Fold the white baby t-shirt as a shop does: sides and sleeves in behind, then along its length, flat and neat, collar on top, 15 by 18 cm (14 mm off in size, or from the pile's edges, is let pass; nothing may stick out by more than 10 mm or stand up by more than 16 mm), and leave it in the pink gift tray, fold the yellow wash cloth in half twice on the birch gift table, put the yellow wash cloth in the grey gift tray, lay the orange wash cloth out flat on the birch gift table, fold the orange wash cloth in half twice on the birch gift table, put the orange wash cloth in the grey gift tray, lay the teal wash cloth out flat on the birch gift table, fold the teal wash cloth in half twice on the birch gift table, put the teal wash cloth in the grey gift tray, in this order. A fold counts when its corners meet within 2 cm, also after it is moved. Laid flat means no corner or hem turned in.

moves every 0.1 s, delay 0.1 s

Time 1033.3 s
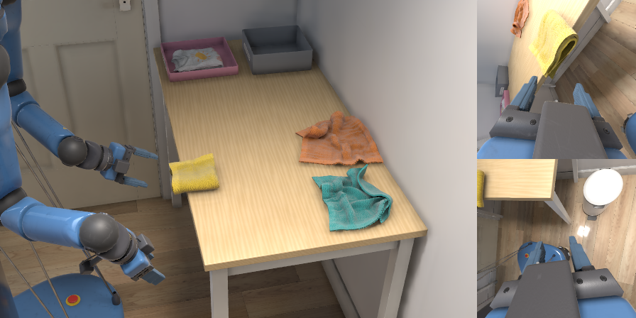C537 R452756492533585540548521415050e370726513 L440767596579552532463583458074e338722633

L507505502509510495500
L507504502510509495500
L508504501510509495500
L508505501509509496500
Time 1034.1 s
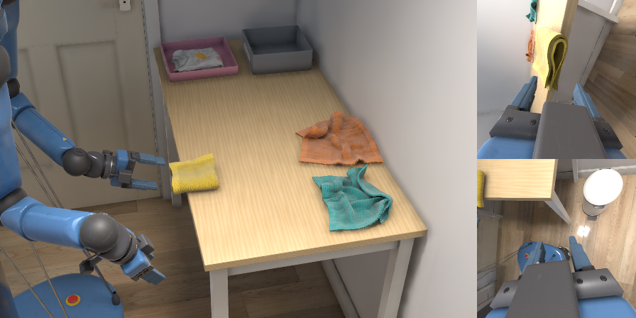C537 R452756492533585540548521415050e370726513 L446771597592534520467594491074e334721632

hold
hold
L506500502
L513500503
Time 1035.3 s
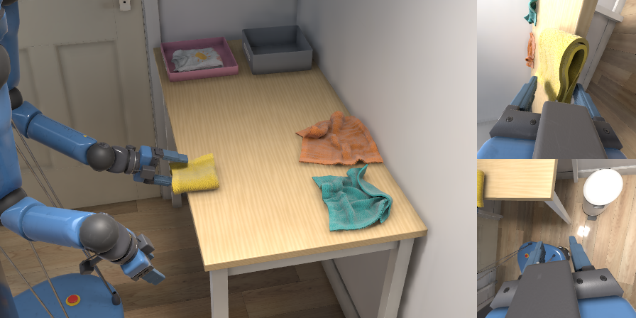C537 R452756492533585540548521415050e370726513 L462771600591537519464593493074e339724621

L503489501498500509500
L502494499498500507500
L501497500499500504500
hold
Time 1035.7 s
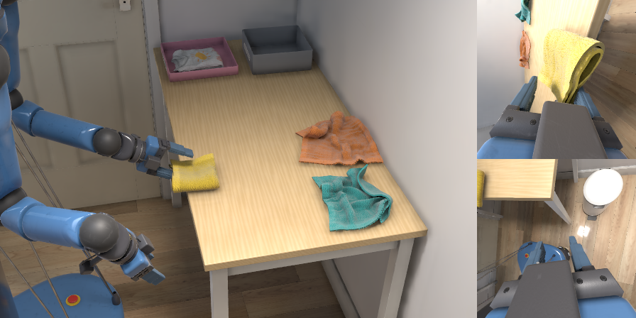C537 R452756492533585540548521415050e370726513 L464767601586549517452587490074e340725619

L500500500
hold
L500500499500500500497
hold
L500500500500500500496
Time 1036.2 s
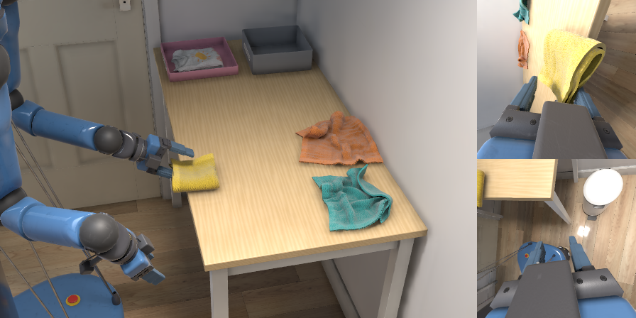C537 R452756492533585540548521415050e370726513 L464766601585550517451587490074e340725619

hold
hold
hold
L500499500500500500497
hold
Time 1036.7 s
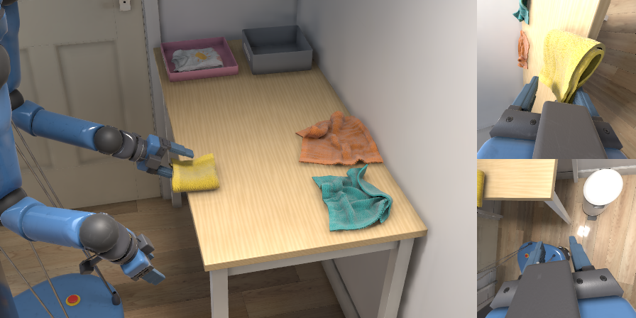C537 R452756492533585540548521415050e370726513 L464766601585550517451587490070e340725619

L500500500500500500497
hold
L500500500500500500497
hold
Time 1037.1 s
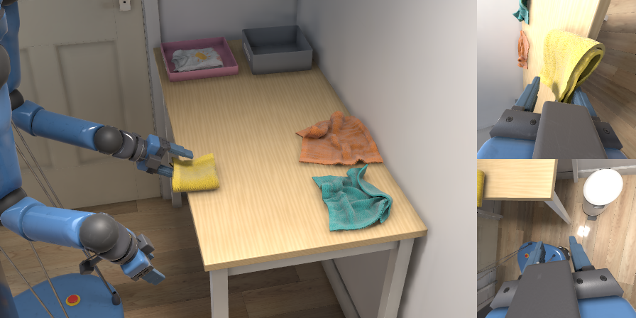C537 R452756492533585540548521415050e370726513 L464766601585550517451587490060e340725619

L500499500500500500497
hold
L500500500500500500497
hold
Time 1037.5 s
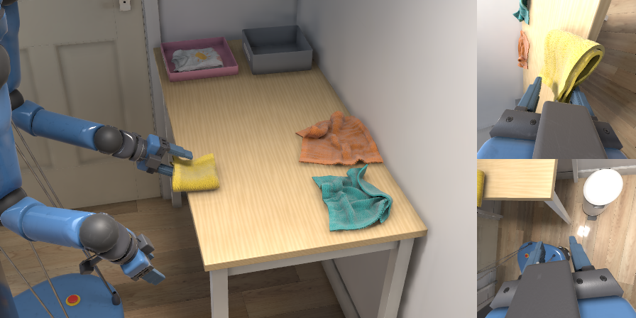C537 R452756492533585540548521415050e370726513 L464766601585550517451587490058e340725619

L500500500500500500497
hold
L500499500500500500497
hold
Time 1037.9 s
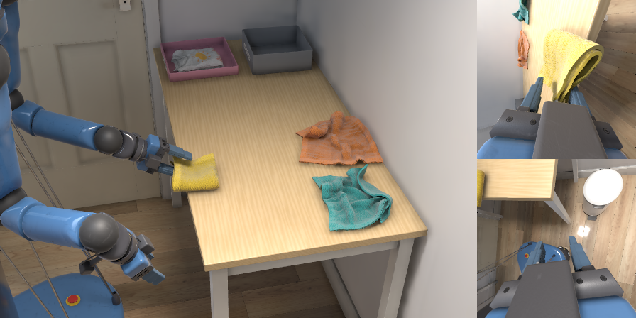C537 R452756492533585540548521415050e370726513 L464766601585550517451587490052e340725619

L500500500500500500497
hold
L500500500500500500497
hold
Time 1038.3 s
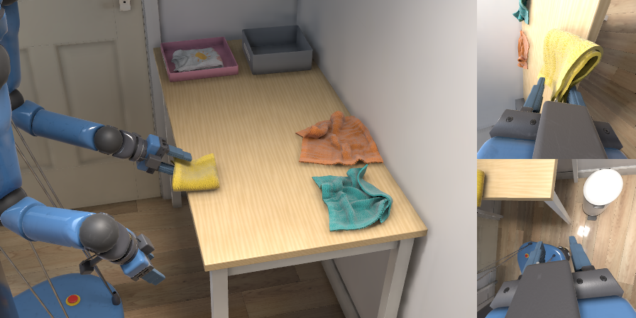C537 R452756492533585540548521415050e370726513 L464766601585550517451587490046e340725619

L500500500500500500497
hold
L500499500500500500497
hold
